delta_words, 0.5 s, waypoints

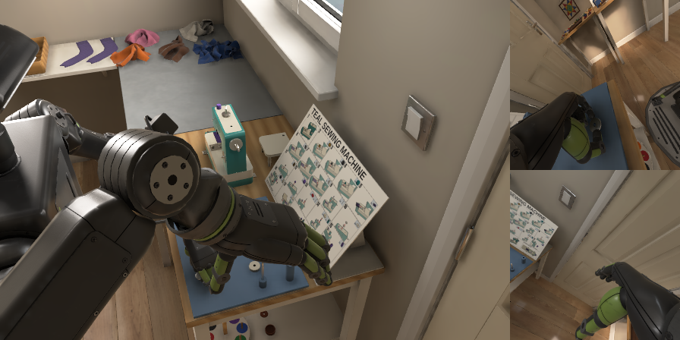R 7 419 312, 0 100 0, 96 0 29, 96, tips 15 -12 123, 21 106 124, 4 106 125, -13 107 122, -28 104 102. L -149 917 669, -1 100 0, -53 0 85, 12, tips 17 -28 106, 18 -65 108, 7 -44 72, -10 -40 64, -21 -39 57. Base. Camera 930, -1 64 77, 100 1 0

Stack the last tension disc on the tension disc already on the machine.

R right 0 L up 16 away 2 close 12t500493498i502508497m500500496r500498497l500499498 B500500500
